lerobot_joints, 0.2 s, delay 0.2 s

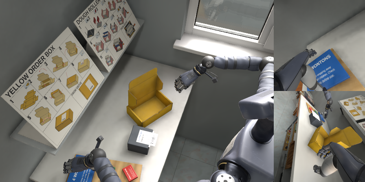R joints 64 78 -72 107 107 -45 -57, 507 -305 99, 27 1 -96, 34 94 11, 32, tips 15 23 124, 21 70 125, 4 70 126, -13 71 122, -27 73 109. L joints 79 52 -93 77 52 -57 66, 666 397 37, 0 0 -100, -89 -45 0, 96, tips 15 32 111, 21 -124 112, 4 -125 112, -12 -125 109, -29 -119 91. Torso joints 694. Base. Camera 117 689 1286, 38 -53 -76, -81 -59 0
{"right_j1.pos": 64.0, "right_j2.pos": 77.6, "right_j3.pos": -71.8, "right_j4.pos": 107.3, "right_j5.pos": 107.3, "right_j6.pos": -44.8, "right_j7.pos": -56.6, "right_grip.pos": 34, "right_thumb_x.pos": 15.1, "right_thumb_y.pos": 23.2, "right_thumb_z.pos": 124.4, "right_index_x.pos": 20.8, "right_index_y.pos": 70.4, "right_index_z.pos": 125.4, "right_middle_x.pos": 3.8, "right_middle_y.pos": 70.5, "right_middle_z.pos": 125.6, "right_ring_x.pos": -12.8, "right_ring_y.pos": 71.3, "right_ring_z.pos": 121.8, "right_little_x.pos": -27.3, "right_little_y.pos": 73.3, "right_little_z.pos": 109.4, "left_j1.pos": 79.0, "left_j2.pos": 52.1, "left_j3.pos": -92.8, "left_j4.pos": 76.5, "left_j5.pos": 51.9, "left_j6.pos": -57.4, "left_j7.pos": 65.7, "left_grip.pos": 100, "left_thumb_x.pos": 15.0, "left_thumb_y.pos": 31.7, "left_thumb_z.pos": 111.0, "left_index_x.pos": 21.0, "left_index_y.pos": -124.0, "left_index_z.pos": 112.1, "left_middle_x.pos": 3.6, "left_middle_y.pos": -125.4, "left_middle_z.pos": 112.4, "left_ring_x.pos": -12.4, "left_ring_y.pos": -125.2, "left_ring_z.pos": 109.0, "left_little_x.pos": -28.6, "left_little_y.pos": -118.6, "left_little_z.pos": 90.6, "t1.pos": 694.3, "forward.pos": 0.0, "left.pos": 0.0, "turn_left.pos": 0.0}

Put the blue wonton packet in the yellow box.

{"right_j1.pos": 64.0, "right_j2.pos": 77.5, "right_j3.pos": -71.8, "right_j4.pos": 107.2, "right_j5.pos": 107.3, "right_j6.pos": -44.8, "right_j7.pos": -56.6, "right_grip.pos": 34, "right_thumb_x.pos": 15.3, "right_thumb_y.pos": 23.6, "right_thumb_z.pos": 124.5, "right_index_x.pos": 20.8, "right_index_y.pos": 70.5, "right_index_z.pos": 125.8, "right_middle_x.pos": 3.8, "right_middle_y.pos": 70.0, "right_middle_z.pos": 125.1, "right_ring_x.pos": -12.8, "right_ring_y.pos": 71.2, "right_ring_z.pos": 121.7, "right_little_x.pos": -27.3, "right_little_y.pos": 73.2, "right_little_z.pos": 109.4, "left_j1.pos": 77.9, "left_j2.pos": 51.6, "left_j3.pos": -92.8, "left_j4.pos": 75.7, "left_j5.pos": 51.2, "left_j6.pos": -56.3, "left_j7.pos": 66.2, "left_grip.pos": 100, "left_thumb_x.pos": 15.0, "left_thumb_y.pos": 30.3, "left_thumb_z.pos": 111.8, "left_index_x.pos": 21.1, "left_index_y.pos": -121.1, "left_index_z.pos": 113.9, "left_middle_x.pos": 3.6, "left_middle_y.pos": -121.4, "left_middle_z.pos": 114.9, "left_ring_x.pos": -12.4, "left_ring_y.pos": -122.6, "left_ring_z.pos": 111.9, "left_little_x.pos": -28.4, "left_little_y.pos": -119.0, "left_little_z.pos": 91.3, "t1.pos": 694.3, "forward.pos": 0.0, "left.pos": 0.0, "turn_left.pos": 0.0}
